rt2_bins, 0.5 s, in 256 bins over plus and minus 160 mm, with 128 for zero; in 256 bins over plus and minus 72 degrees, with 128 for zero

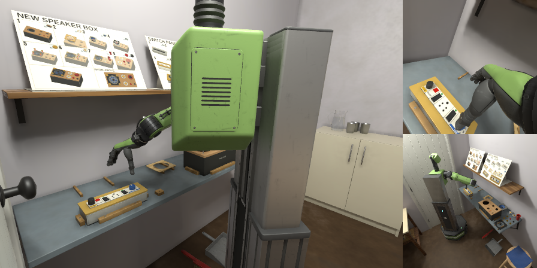R 343 -333 921, 17 4 -98, 86 -50 13, 96, tips 15 -12 123, 21 105 124, 4 106 125, -12 107 122. Base. Camera 119 477 1271, -12 -96 -25, -99 12 3

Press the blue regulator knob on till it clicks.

1 128 128 128 128 128 128 0 128 128 128 128 128 128 128 128 128 128 128 128 128 128 128
